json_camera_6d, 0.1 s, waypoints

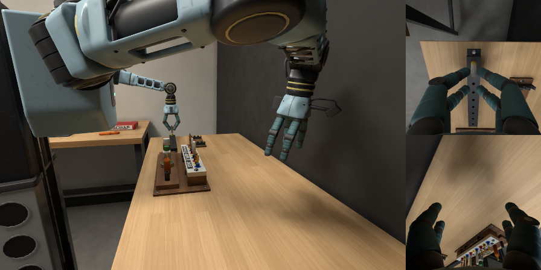R 212 31 511, -10 94 33, -64 19 -74, 110, tips 19 -63 131, 19 63 131, -19 63 131, -19 -63 131. L -179 -43 1145, 0 97 25, 98 -5 17, 11, tips 19 14 131, 19 -13 132, -19 -14 131, -19 13 131. Base. Camera 309, -1 -97 -25
{"right": {"position": [0.212, 0.031, 0.511], "rotation": [0.758, 0.285, -0.587, -0.645, 0.190, -0.741], "gripper": 0.110, "thumb": [0.019, -0.063, 0.131], "index": [0.019, 0.063, 0.131], "middle": [-0.019, 0.063, 0.131], "ring": [-0.019, -0.063, 0.131]}, "left": {"position": [-0.179, -0.043, 1.145], "rotation": [-0.177, -0.242, 0.954, 0.984, -0.046, 0.171], "gripper": 0.011, "thumb": [0.019, 0.014, 0.131], "index": [0.019, -0.013, 0.132], "middle": [-0.019, -0.014, 0.131], "ring": [-0.019, 0.013, 0.131]}, "base": [0.000, 0.000, 0.000]}

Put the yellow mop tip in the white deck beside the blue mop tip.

{"right": {"position": [0.212, 0.032, 0.510], "rotation": [0.763, 0.284, -0.580, -0.638, 0.192, -0.745], "gripper": 0.110, "thumb": [0.019, -0.062, 0.131], "index": [0.019, 0.063, 0.131], "middle": [-0.019, 0.063, 0.131], "ring": [-0.019, -0.064, 0.131]}, "left": {"position": [-0.179, -0.042, 1.145], "rotation": [-0.163, -0.237, 0.958, 0.987, -0.046, 0.157], "gripper": 0.004, "thumb": [0.019, 0.012, 0.131], "index": [0.019, -0.011, 0.132], "middle": [-0.019, -0.008, 0.131], "ring": [-0.019, 0.006, 0.131]}, "base": [0.000, 0.000, 0.000]}
